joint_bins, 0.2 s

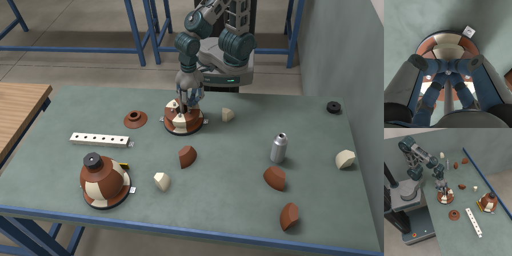R joints -44 85 -7 137 0 47 -26, 376 -56 950, 4 -3 -100, 97 -26 5, 7, tips 0 -13 157, 12 0 158, 0 13 157, -13 0 157. Torso joints 592. Base. Camera 1253 166 1785, -65 -17 -74, -16 98 -9

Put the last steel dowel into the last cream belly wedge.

128 128 130 130 128 124 128 0 128 128 128 128 128 128 128 128 128 128 128 128 128 128 128 128
